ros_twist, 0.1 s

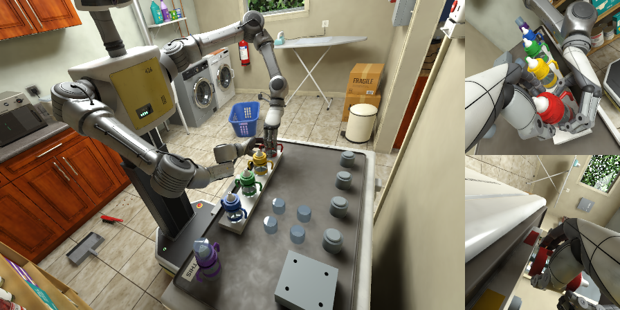R 524 233 51, 90 32 -30, -33 94 0, 50, tips 13 17 134, 25 84 135, 7 84 136, -11 84 131. L 534 236 117, 0 1 -100, -13 99 1, 66, tips 12 -10 134, 25 -92 135, 6 -92 135, -12 -92 131. Base. Camera 853 -501 658, -48 64 -60, 86 49 -16

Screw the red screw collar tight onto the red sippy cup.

right_twist: {linear: {x: 0.000, y: 0.000, z: 0.000}, angular: {x: 0.00, y: 0.00, z: 0.00}}
right_gripper: {position: 0.036}
right_thumb: {thumb_x: -0.010, thumb_y: -0.009, thumb_z: 0.000}
right_index: {index_x: 0.000, index_y: 0.000, index_z: 0.000}
right_middle: {middle_x: 0.000, middle_y: 0.000, middle_z: 0.000}
right_ring: {ring_x: 0.000, ring_y: 0.000, ring_z: 0.000}
left_twist: {linear: {x: -0.002, y: -0.006, z: 0.004}, angular: {x: -0.09, y: 0.01, z: 1.99}}
left_gripper: {position: 0.067}
left_thumb: {thumb_x: 0.000, thumb_y: 0.000, thumb_z: 0.000}
left_index: {index_x: 0.000, index_y: 0.000, index_z: 0.000}
left_middle: {middle_x: 0.000, middle_y: 0.000, middle_z: 0.000}
left_ring: {ring_x: 0.000, ring_y: 0.000, ring_z: 0.000}
cmd_vel: {linear: {x: 0.000, y: 0.000}, angular: {z: 0.00}}
